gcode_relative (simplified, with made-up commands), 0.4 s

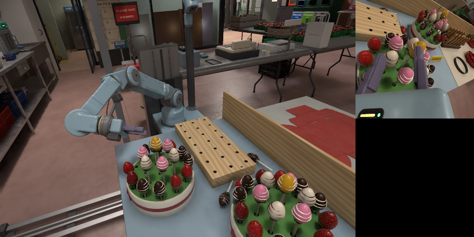R 620 -273 229, 42 90 -15, 69 -20 69, 48. Base. Camera 1153 -314 556, -83 26 -50, 34 94 -7

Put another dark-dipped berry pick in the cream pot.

G91 G1 X6.4 Y84.3 Z24.9 A-17.1 B-3.6 C5.5 S8.3
